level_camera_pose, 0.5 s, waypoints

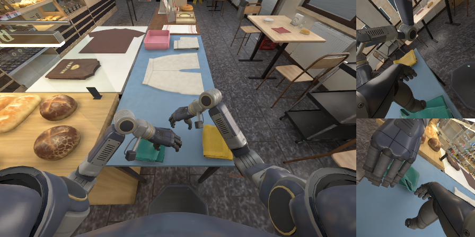R 17 531 327, 5 100 -1, -98 5 21, 70, tips 15 4 125, 21 89 126, 4 89 125, -12 90 121, -27 92 108. L -48 522 202, 5 100 1, -100 5 2, 70, tips 15 -4 124, 21 -89 126, 4 -89 125, -13 -90 121, -27 -92 108. Base. Head 0 54. Camera 615, 0 81 58, 100 0 0
R504633332505600499402505521070t500500500i500500500m500500500r500500500l500500500 L488630301505600501400505502070t500500500i500500500m500500500r500500500l500500500 B500500500 E500500

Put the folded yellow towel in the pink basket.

R524624325510599498402511515070m499500501 L451623307513599500401513507070i500499500
